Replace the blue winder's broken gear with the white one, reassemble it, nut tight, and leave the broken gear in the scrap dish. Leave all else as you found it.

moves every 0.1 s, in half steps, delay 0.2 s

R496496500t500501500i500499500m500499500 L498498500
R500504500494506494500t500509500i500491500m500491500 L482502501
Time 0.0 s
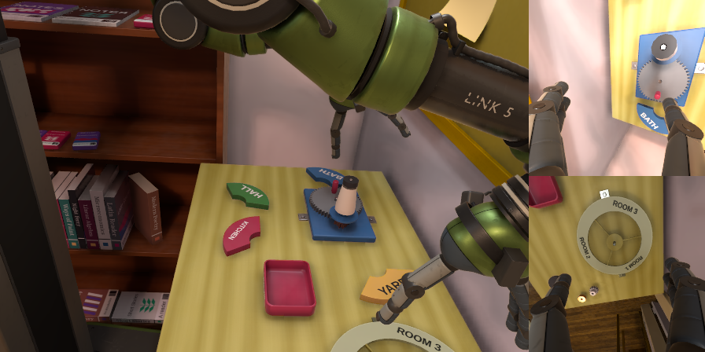C532 R558588324500600500600500492126t500425646i512574647m488574647e495502331 L559588439548588496412548507126t500575645i512426647m488426647e461534447

R504518500486516487500t500512500i500488500m500488500 L460510502
R508532500477528477500t500511500i500489500m500489500 L428520505
R512538498467542469500t500510499i500490499m500490499 L398528508
R512536500463554463500t500511500i500489500m500489500 L377536511500500502500
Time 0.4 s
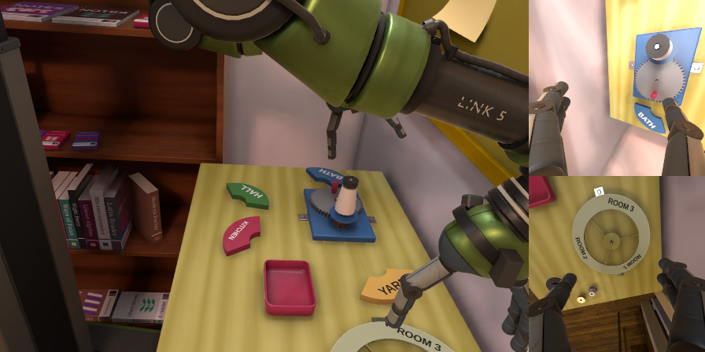C532 R559590324503600496599496488111t500435646i512563647m488563647e494503332 L556589440548588496412548507126t500575645i512426647m488426647e459534447

R508528502463562461500t500511500i500489500m500489500 L365538511500500504500
R502516506467568461500t500512500i500488500m500488500 L363540511500500506500
R500504510471572461500t500501500i500499500m500499500 L363540511502500508500
R495494514477574461500t500511500i500492500m500492500 L363538511502500510500
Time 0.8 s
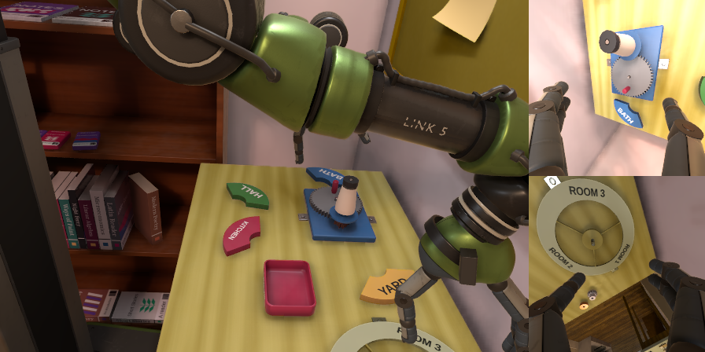C532 R562595323518595473589473463086t500448646i512551647m488551647e485513336 L537594441547588496412547507126t500575645i512426647m488426647e442539448

R491486518481576461500t500504500i500496500m500496500 L361536511502500512500
R485480523487578463500 L359532511502500512500
R481476529491578464500t500510498i500492499m500492499 L359530511501500514500
R479474535497578466500t500500499i500499500m500499500 L359528511501500514500
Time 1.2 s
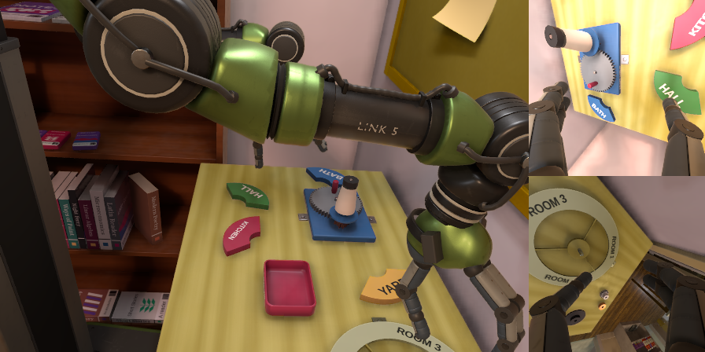C532 R562594325522586453560450437071t500456646i512544647m488544647e476521339 L515600443542591497410542507126t500575645i512426647m488426647e424540450

R474474541503580466500t500498500 L359524511499500516500
R472472549509580466500 L357522510501500516500
R470472555513580468500 L357518510501500516500
R468474563519578471500 L357514510501500516500
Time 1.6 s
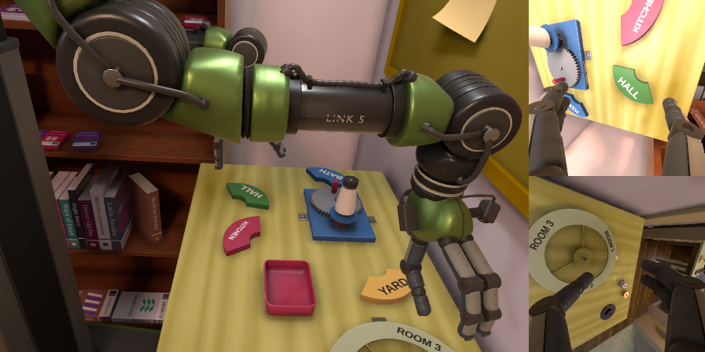C532 R558590331515581444518442421067t500457645i512542647m488542647e468526342 L493605445535594497407535507126t500575645i512426647m488426647e406537451

R465474571525578473500 L357510512501500518500
R467472577529576473500 L357508512501500518500
R467472583535576475500 L357504510501500518500
R469470589539574477500 L357500510501500520500
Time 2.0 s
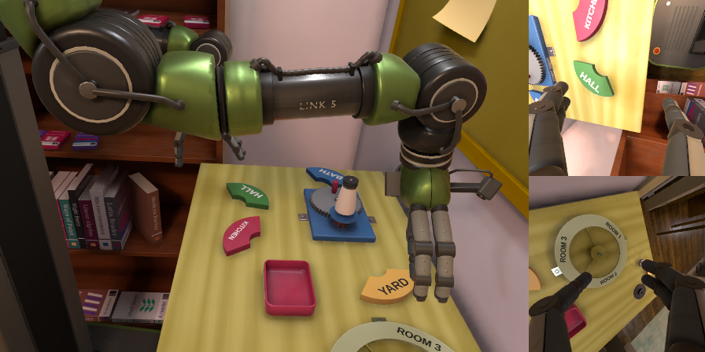C532 R553586341504585448473451417069t500456646i512542647m488542647e461530344 L470607446526597498404526508126t500575645i512426647m488426647e390532453

R468466595543572480500 L357496510501500520500
R470462601547570482500 L372492509501500518500
R472458605553566484500 L390492508501500516500
R476458599551558488500 L422492505
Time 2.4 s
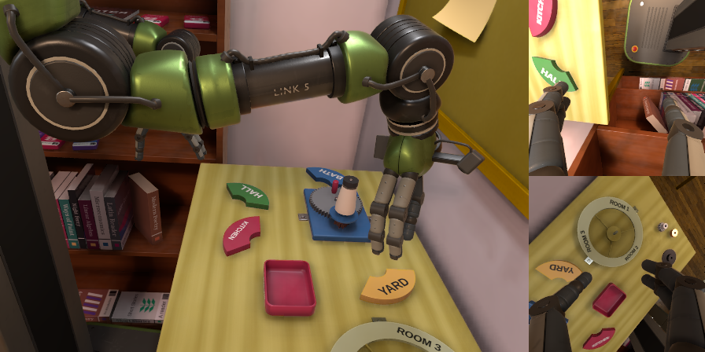C532 R548582355498594467436473428069t500456646i512542647m488542647e454533346 L447608448516599499402516508126t500575645i512426647m488426647e376524453

R481460587546548490500 L454496502
R486470561534534493500
R493482536520520497500 L494500500500500502500
R495492516
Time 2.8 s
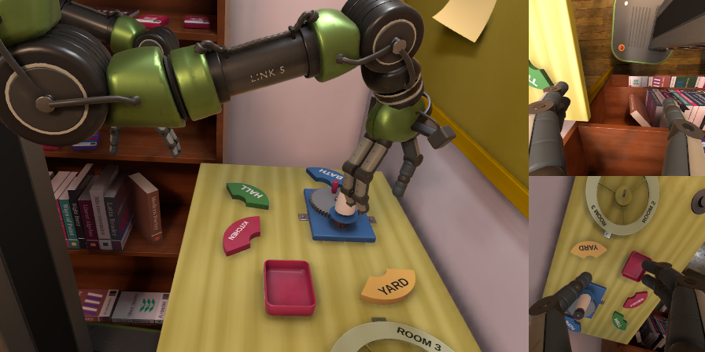C532 R545575371499600493415496447069t500456646i512542647m488542647e449535346 L435607449510599499401510508126t500575645i512426647m488426647e367517454

hold
hold
hold
hold
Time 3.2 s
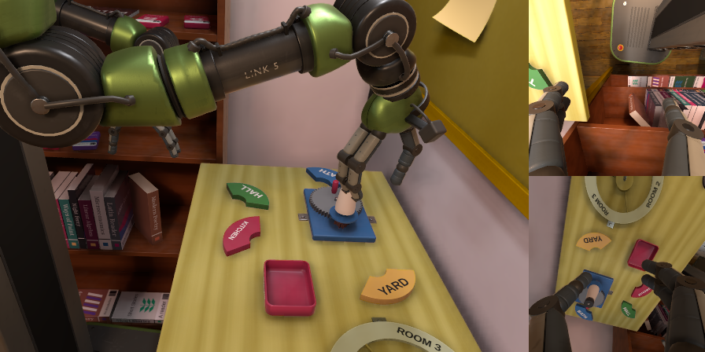C532 R544574375499600500412499453069t500456646i512542647m488542647e447535346 L435607449510600499401510508126t500575645i512426647m488426647e367517454

hold
L498498500
R498498498 L496498500
hold
R496498498
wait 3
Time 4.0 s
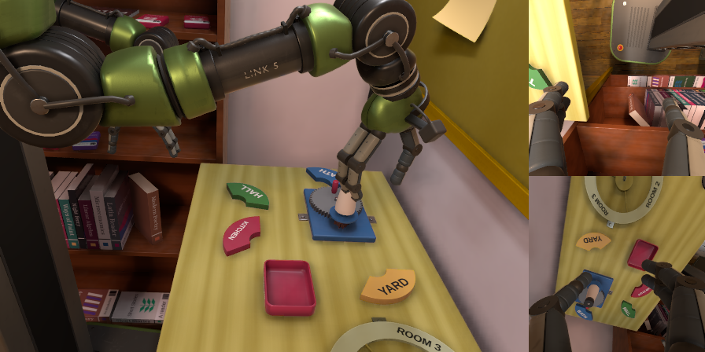C532 R544574374499600500412499452069t500456646i512542647m488542647e447535346 L435607449510600499401510508126t500575645i512426647m488426647e367517454

hold
B501499505
B502498517
B504496534
B505495548
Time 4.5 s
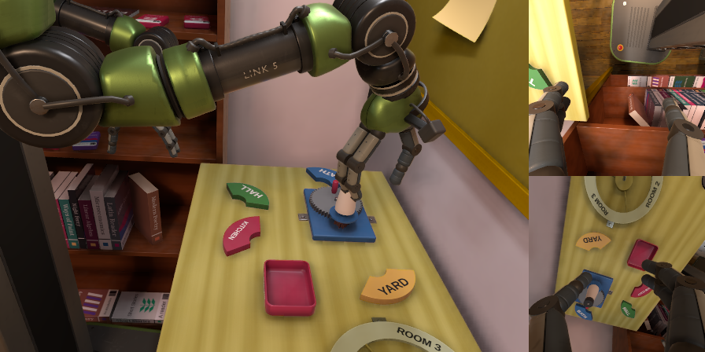C532 R544574375499600499412499452069t500456646i512542647m488542647e447535346 L434607449510600499401510507126t500575645i512426647m488426647e367517454

B507493559
B507493565
B508492567
B507493563
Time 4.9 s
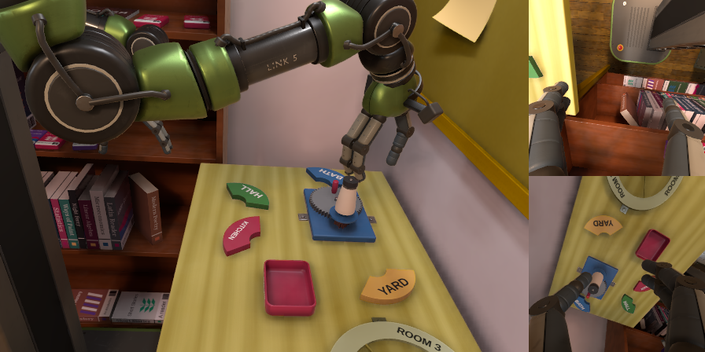C532 R548574392499600499420499441069t500456646i512542647m488542647e456535350 L429607451510600500401510494126t500575645i512426647m488426647e361517446

B506494555
B505495543
B503497528
hold
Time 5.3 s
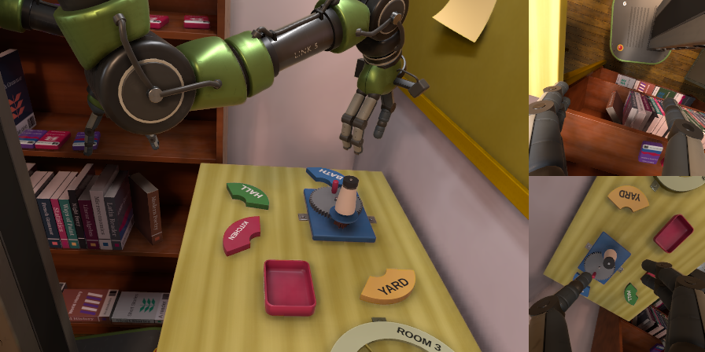C532 R549574416499600499432499426069t500456646i512542647m488542647e466535358 L421607451509600502404510475126t500575645i512426647m488426647e356517434

hold
hold
hold
hold
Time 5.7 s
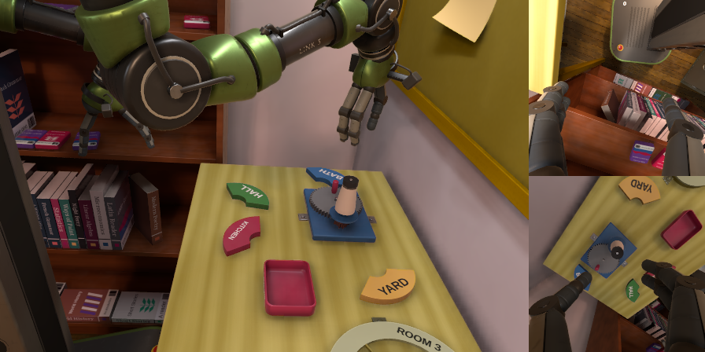C532 R549574422500600499436499423069t500456646i512542647m488542647e469535360 L419607451509600503405510470126t500575645i512426647m488426647e354517430

hold
R500526498t500508500i500492500m500492500
R498554496t500512500i500488500m500488500
R498590496t500512500i500488500m500488500
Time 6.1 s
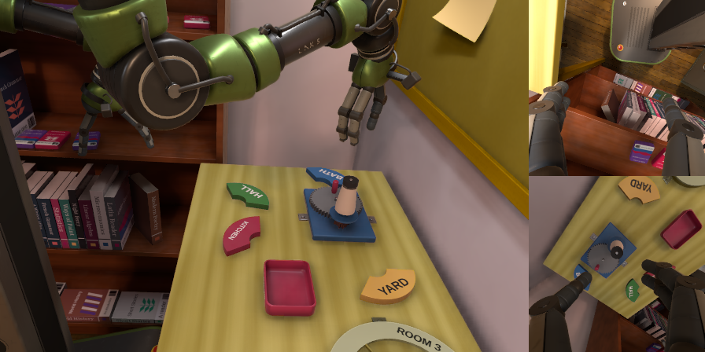C532 R549574422500600499436499423069t500456646i512542647m488542647e469535360 L419607451509600503405510470126t500575645i512426647m488426647e354517430

R498610496502500498500t500501500i500499500m500499500
R498608496t500510498i500492498m500492498
R498594496t500504500i500496500m500496500
R498576496t500509498i500492499m500492499
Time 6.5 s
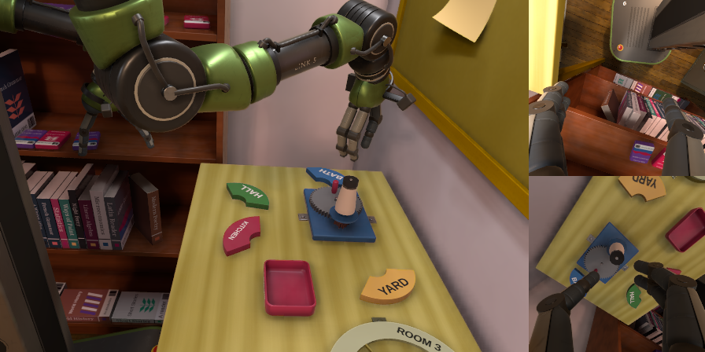C532 R549585422499600499436499423048t500467646i512532647m488532647e468536359 L419607451509600503405510470126t500575645i512426647m488426647e354517430

R498560498t500520494i500484496m500483496
R498540498t500504499i500497499m500497499
Rt500494502i500504501m500504501
Rt500489504i500508503m500509503
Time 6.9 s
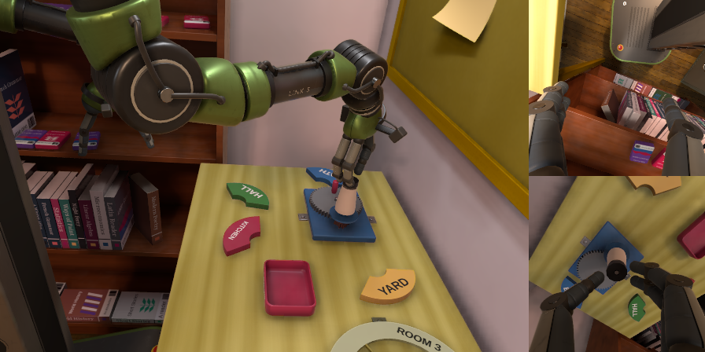C532 R549599422500600500436500423028t500478643i512523645m488523645e467536359 L419607451509600503405510470126t500575645i512426647m488426647e354517430

Rt500490503m500506502
Rt500497501i500502500m500502500
hold
Rt500502500
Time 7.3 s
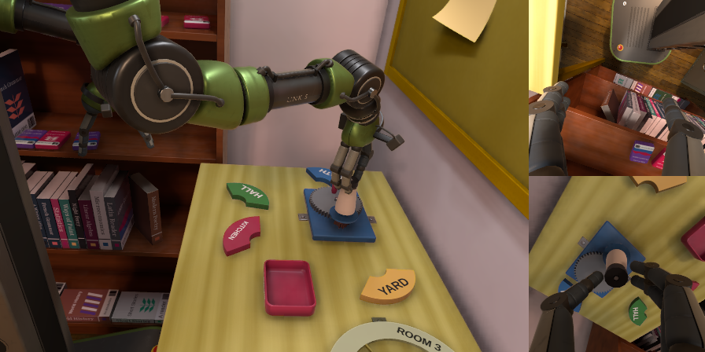C532 R549602422500600500436500423039t500471646i512527647m488527647e467536359 L419607451509600503405510470126t500575645i512426647m488426647e355517430

hold
R498498500
R498496502
hold
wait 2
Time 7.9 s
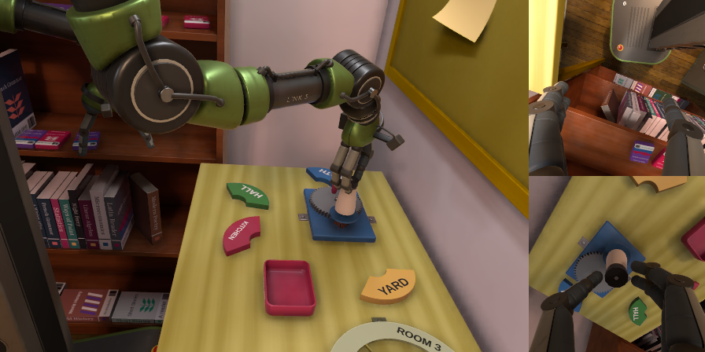C532 R549602422500600500436500423039t500471646i512527646m488527646e467536359 L419607451509600503405510470126t500575645i512426647m488426647e354517430

Rt500505499i500496500m500496500
R498500498t500506499i500489500m500490500
hold
R498500498500494500500t500505500i500496500m500496500
R498500498500460502500t500500501
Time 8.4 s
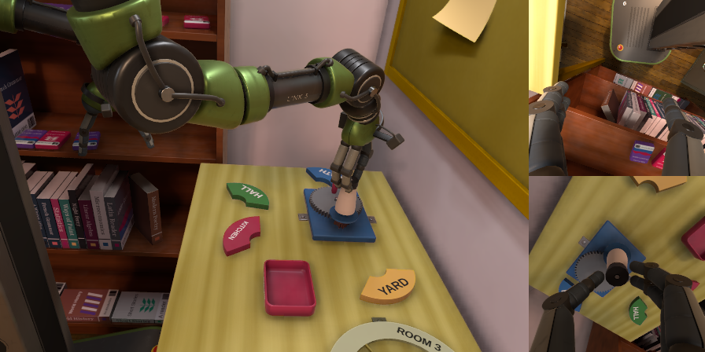C532 R549601422500600500436500423032t500475645i512524646m488524646e467536359 L419607451509600503405510470126t500575645i512426647m488426647e355517430

R498500498500420502500t500512496i500491497m500492497
R498500498500386500500t500524489i500481493m500482493
R500498500502366500500t500525488i500481492m500483493
R500496500502354500500t500526488i500480492m500484494
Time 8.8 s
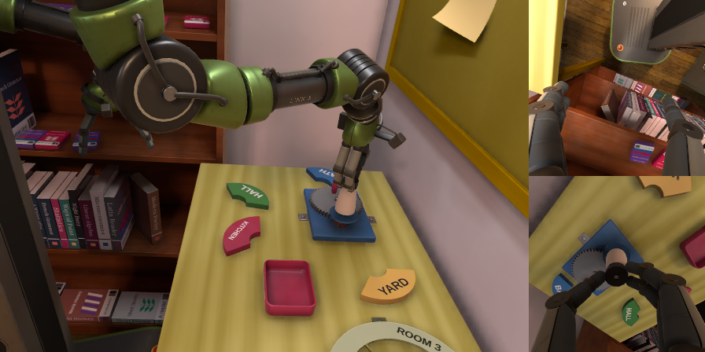C532 R548602422499600499450499413024t500477646i512519646m488518646e469535359 L419607451509600503405510470126t500575645i512426647m488426647e355517430

R500496500504350500500t500527486i500477490m500482492
R502496500504348502500t500529485i500475489m500480491
R502496500504348502500
R502496502502348502500
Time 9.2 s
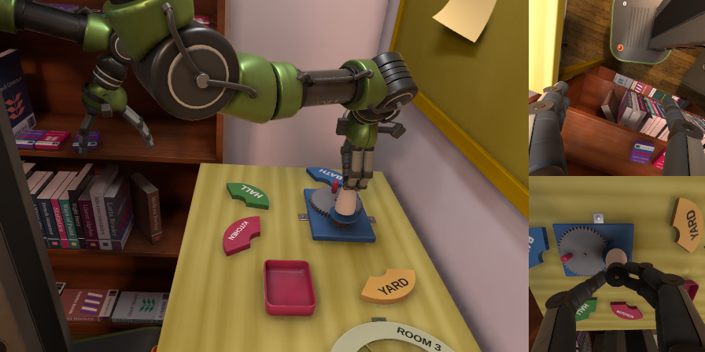C532 R548602422500600498523498403020t500480644i512518646m488515645e479532363 L419607451509600503405510470126t500575645i512426647m488426647e354517430

R500496502502346502500
R500496502500346504500
R500494502500348504500
R500494502498348504500
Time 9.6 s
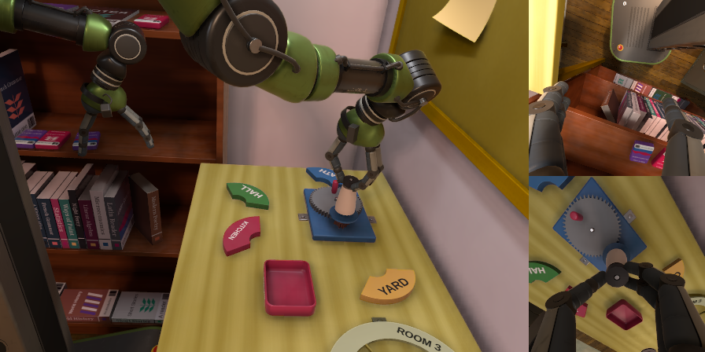C532 R549602421502600500587498452020t500480644i512518646m488515645e492523371 L419607451509600503405510470126t500575645i512426647m488426647e354517430

R498494504498348502500
R498494504498346502500
R496494504498346502500
R496494504498346502500
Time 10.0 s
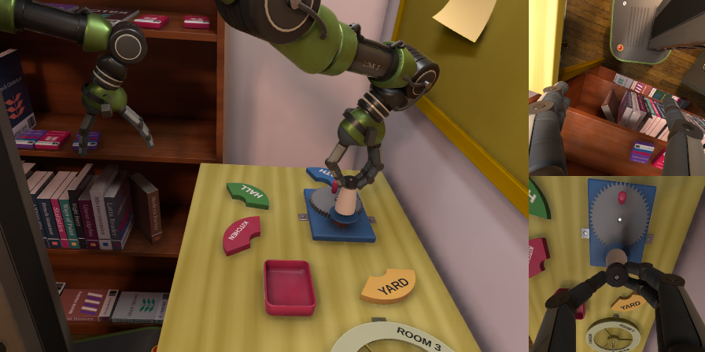C532 R549602421501600501595499532020t500480644i512518646m488515645e500513381 L419607451509600503405510470126t500575645i512426647m488426647e354517430

R496496504498346500500
R496496502498346498500
R494496502498346498500
R494494502496346498500
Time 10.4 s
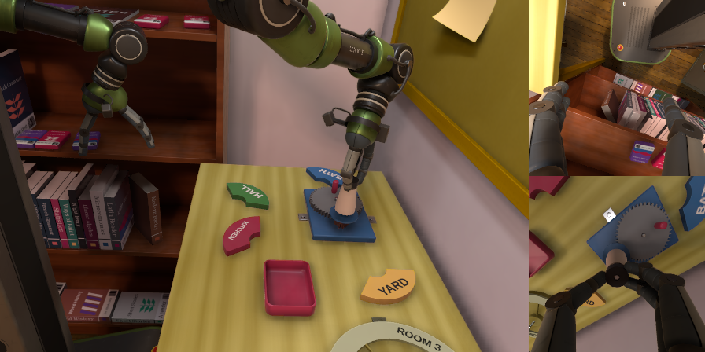C532 R549602422500600502540499592020t500480644i512518646m488515645e495515385 L419607451509600503405510470126t500575645i512426647m488426647e354517430

R494496502496346498500
R494496500498346496500
R494496500498346496500
R494496498500346496500
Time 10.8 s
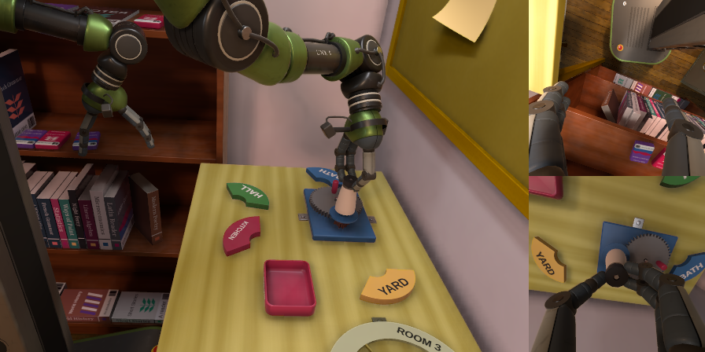C532 R549602422498600501459498591020t500479644i512518646m488515645e482525379 L419607451509600503405510470126t500575645i512426647m488426647e354517430

R494496498500348496500
R494496498500352496500
R496496498502358494500
R498494498502382494500
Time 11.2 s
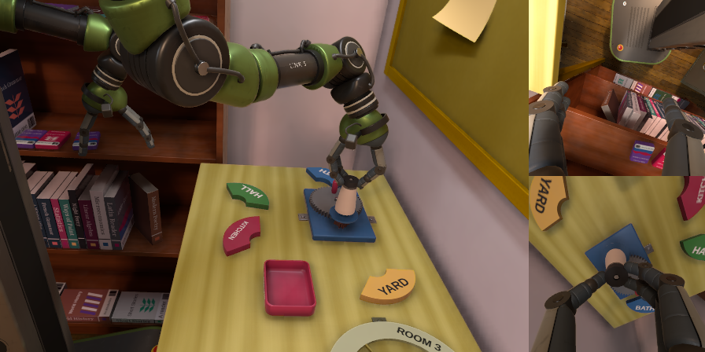C532 R549602422497600500405497530020t500479644i512518646m488514645e472533368 L419607451509600503405510470126t500575645i512426647m488426647e354517430

R498494498504422494500
hold
hold
hold
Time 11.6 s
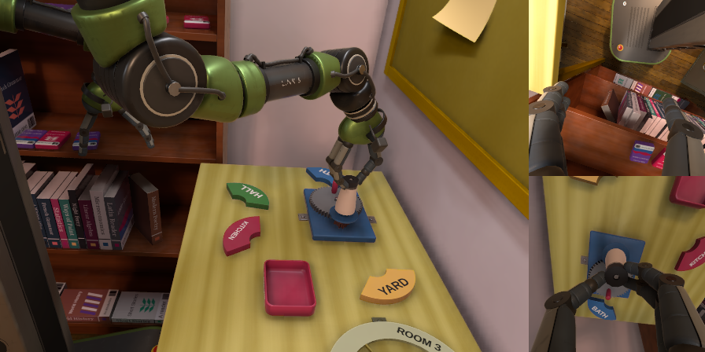C532 R548602422499600499407498464019t500479644i512518646m488514645e467536361 L419607451509600503405510470126t500575645i512426647m488426647e354517430

hold
R500494498500500498500
R498498498500500500500
hold
hold
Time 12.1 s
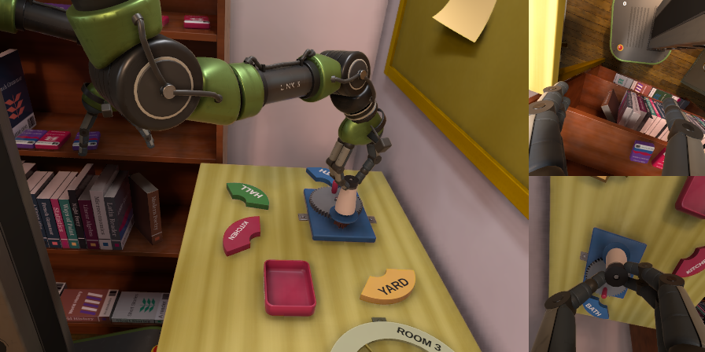C532 R548602422499600500409499458019t500479644i512518646m488514645e466536360 L419607451509600503405510470126t500575645i512426647m488426647e354517430

hold
Rt500520492i500483493m500487495
R500496498500500498500t500505499i500496499m500497499
Rt500499500i500501500m500501500
R500496498500506498500t500498500i500502500m500502500
R500496498500542500500t500497500i500503500m500503500
R498498498500582500500t500496500i500506500m500506500
R500498498500616500500t500494500i500506500m500509500
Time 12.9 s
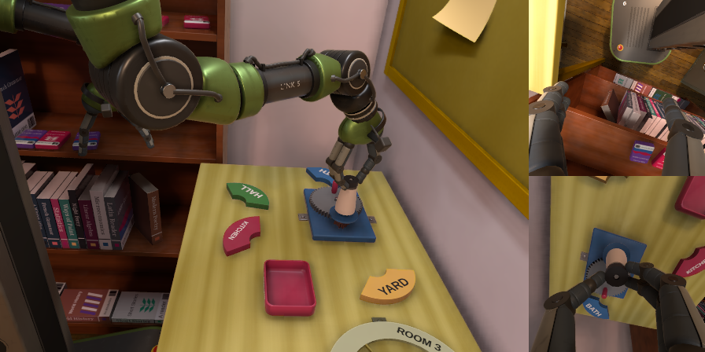C532 R549601422500600500409500459024t500477645i512520646m488517645e466536361 L419607451509600503405510470126t500575645i512426647m488426647e355517430

R500498500500634498500t500494500m500507501
R502496500500644496500i500503500m500505501
R502496502498648496500t500501501
R502496500498650498500
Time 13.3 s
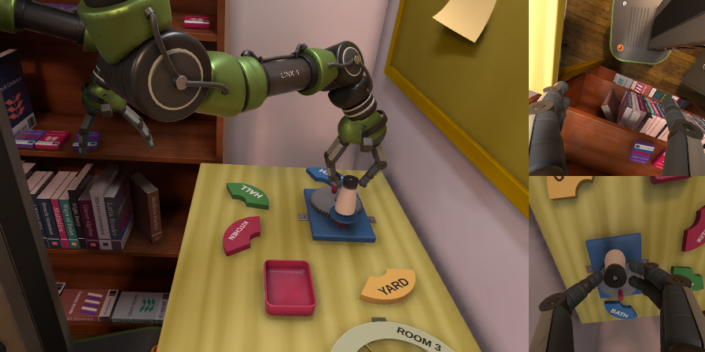C532 R548602422498600500400498510037t500471645i512526646m488524645e469534365 L419607451509600503405510470126t500575645i512426647m488426647e355517430

R502496500498650498500
R502496498498650500500
R502496498496650500500
R500496496496650500500
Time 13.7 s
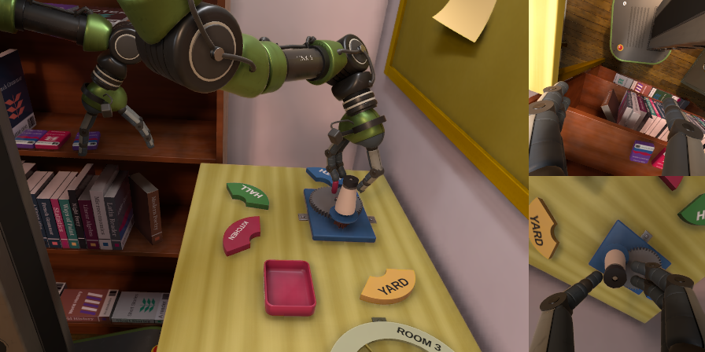C532 R548602422499600501439498579038t500471646i512527646m488526646e478528376 L419607451509600503405510470126t500575645i512426647m488426647e354517431

R498496496496648502500
R498496494498648502500
R498496496498648502500
R498496494498650502500
